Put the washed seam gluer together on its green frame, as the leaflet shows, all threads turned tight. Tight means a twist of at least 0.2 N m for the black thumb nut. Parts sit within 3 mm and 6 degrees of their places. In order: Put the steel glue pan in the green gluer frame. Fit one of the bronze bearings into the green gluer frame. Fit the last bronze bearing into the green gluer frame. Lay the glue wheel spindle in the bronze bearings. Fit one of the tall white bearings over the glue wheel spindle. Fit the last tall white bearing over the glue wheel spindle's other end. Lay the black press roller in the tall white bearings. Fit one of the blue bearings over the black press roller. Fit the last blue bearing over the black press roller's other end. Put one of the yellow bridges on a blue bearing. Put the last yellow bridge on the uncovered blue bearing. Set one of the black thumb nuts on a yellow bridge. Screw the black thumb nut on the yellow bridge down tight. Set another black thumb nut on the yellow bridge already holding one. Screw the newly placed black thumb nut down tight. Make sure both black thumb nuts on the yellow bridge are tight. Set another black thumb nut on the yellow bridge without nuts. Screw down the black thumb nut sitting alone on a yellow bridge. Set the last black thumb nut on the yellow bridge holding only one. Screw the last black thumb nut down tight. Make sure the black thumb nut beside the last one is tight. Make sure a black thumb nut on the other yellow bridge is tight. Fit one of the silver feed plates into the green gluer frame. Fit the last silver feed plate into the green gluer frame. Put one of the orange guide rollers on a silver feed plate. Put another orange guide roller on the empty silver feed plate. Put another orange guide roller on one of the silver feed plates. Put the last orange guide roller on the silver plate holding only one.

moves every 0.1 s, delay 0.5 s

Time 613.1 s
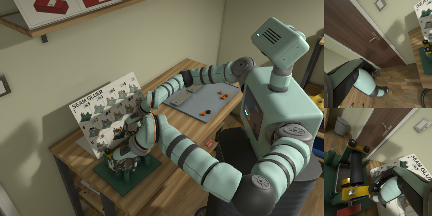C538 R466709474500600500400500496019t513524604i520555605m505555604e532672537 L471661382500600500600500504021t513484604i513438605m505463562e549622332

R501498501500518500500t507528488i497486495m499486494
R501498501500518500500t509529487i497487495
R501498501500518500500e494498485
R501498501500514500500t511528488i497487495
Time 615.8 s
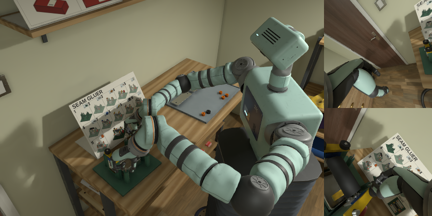C538 R464709474500600500412500547000t525546595i519549603m505551603e527673526 L470662382500600500600500504021t513484604i513438605m505463562e549622332

Rt491475508i500508500m500507500
Rt491470509i501510501m500510501
Rt489465509i501510501m500510501
Rt486462508i500505501m500505501
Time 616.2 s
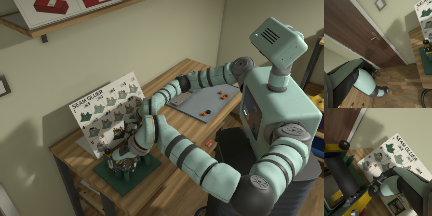C538 R464709474500600500412500547000t525548596i519550604m505551604e527673526 L470661382500600500600500504021t513484604i513438605m505463562e550622332

Rt485464504m500501500
Rt486467502
Rt494489501
Rt503509500
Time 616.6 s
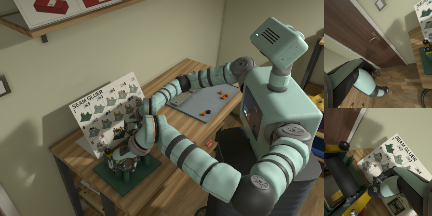C538 R465708474500600500412500547000t524544596i520556605m505556605e527673526 L470661382500600500600500504021t513484604i513438605m505463562e550622332

Rt506514500
Rt505511500
hold
hold
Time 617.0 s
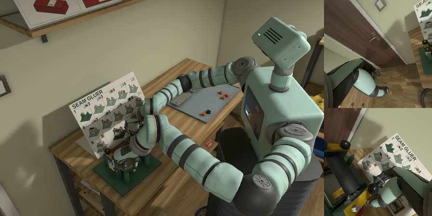C538 R466709474500600500412500547042t508506604i520561606m505561605e527673526 L471661382500600500600500504021t513484604i513438605m505463562e549622332

R501499501500491500500
R500499501500477500500
R501498501500468501500
R502497501500465501500
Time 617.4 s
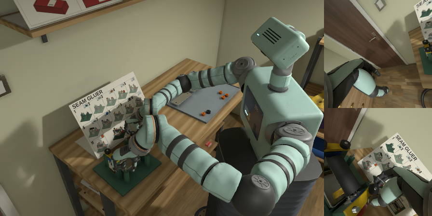C538 R466709474500600500412500547032t512516604i520561606m505561605e527673526 L471661382500600500600500504021t513484604i513438605m505463562e549622332

R501498501500474500500
R501498500499489500500
hold
R501499500i500498499
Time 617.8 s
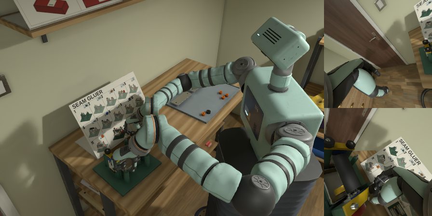C538 R465709474501600500405501532031t512518605i520561606m505561605e529673530 L471661382500600500600500504021t513484604i513438605m505463562e549622332

R501499500500500500500t500504500i500493499m500495500
Ri500494500
R501498501t500505500m500495500
Rt500505500i500501500m500495500
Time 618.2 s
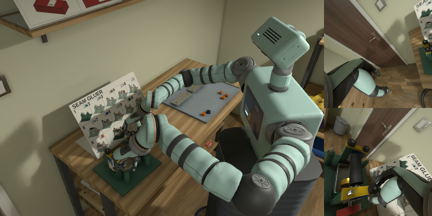C538 R466709475500600500400500496031t512518605i520561606m505561605e531672537 L471661382500600500600500504021t513484604i513438605m505463562e549622332

Rt500500499m500495500
Rt500506499i500495499m500497499
Rt502518494i499489497m500493496
Rt502519494m500492496
